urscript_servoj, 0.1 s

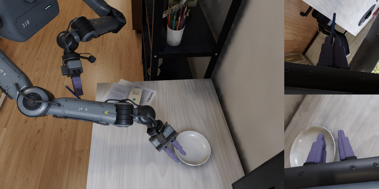R joints 58 19 -65 50 -9 -46 -82, 813 -234 63, 79 -23 -57, -44 -86 -26, 28. L joints 47 7 -69 118 -59 -64 26, 368 -190 176, 48 -63 -61, 61 -26 75, 6. Torso joints 571. Base. Camera 789 -535 809, -23 55 -80, 92 39 0
servoj([1.0140, 0.3255, -1.1369, 0.8645, -0.1499, -0.8012, -1.4310]) # right
rq_move(180) # right
servoj([0.8278, 0.1200, -1.1982, 2.0519, -1.0242, -1.1097, 0.4613]) # left
rq_move(238) # left
set_torso([0.571])
set_base([0.000, 0.000, 0.0000])

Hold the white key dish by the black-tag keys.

servoj([1.0215, 0.2752, -1.1595, 0.7574, -0.1198, -0.7427, -1.4376]) # right
servoj([0.8279, 0.1204, -1.1977, 2.0520, -1.0242, -1.1085, 0.4609]) # left
rq_move(255) # left
set_base([0.000, 0.000, -0.0001])
